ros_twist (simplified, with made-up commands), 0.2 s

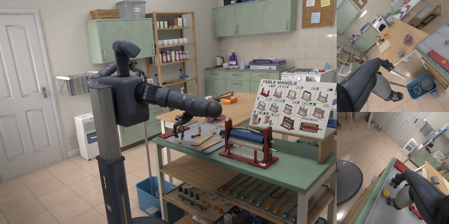R 361 -97 56, 0 0 -100, -1 100 0, 34, tips 15 23 125, 24 71 125, 6 71 125, -10 40 66, -22 39 59. L 410 345 388, 0 1 -100, -100 0 0, 75, tips 15 -2 125, 24 -92 125, 6 -92 126, -10 -40 66, -21 -40 59. Base. Camera -815 -1355 701, 63 73 -26, 74 -67 -8

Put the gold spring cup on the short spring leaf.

right_twist: {linear: {x: -0.003, y: 0.001, z: -0.088}, angular: {x: 0.00, y: 0.00, z: 0.00}}
right_gripper: {position: 0.033}
right_thumb: {thumb_x: 0.000, thumb_y: 0.000, thumb_z: 0.000}
right_index: {index_x: 0.000, index_y: 0.000, index_z: 0.000}
right_middle: {middle_x: 0.000, middle_y: 0.000, middle_z: 0.000}
right_ring: {ring_x: 0.000, ring_y: 0.000, ring_z: 0.000}
right_little: {little_x: 0.000, little_y: 0.000, little_z: 0.000}
left_twist: {linear: {x: 0.000, y: 0.000, z: 0.000}, angular: {x: 0.00, y: 0.00, z: 0.00}}
left_gripper: {position: 0.075}
left_thumb: {thumb_x: 0.000, thumb_y: 0.000, thumb_z: 0.000}
left_index: {index_x: 0.000, index_y: 0.000, index_z: 0.000}
left_middle: {middle_x: 0.000, middle_y: 0.000, middle_z: 0.000}
left_ring: {ring_x: 0.000, ring_y: 0.000, ring_z: 0.000}
left_little: {little_x: 0.000, little_y: 0.000, little_z: 0.000}
cmd_vel: {linear: {x: 0.000, y: 0.000}, angular: {z: 0.00}}
